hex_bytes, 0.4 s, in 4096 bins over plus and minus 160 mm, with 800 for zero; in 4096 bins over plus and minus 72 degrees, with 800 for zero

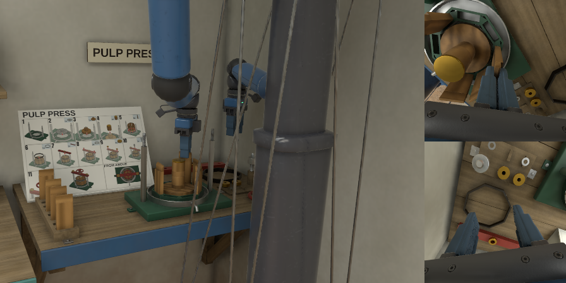R 96 330 1583, 0 100 0, -50 0 -87, 54. L -70 379 1417, 0 100 0, 26 0 97, 7. Base. Camera 1270, 1 23 97, 100 -5 0

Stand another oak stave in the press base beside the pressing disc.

8008008008008008006D77FD7FC8CE800800800FFF800800800
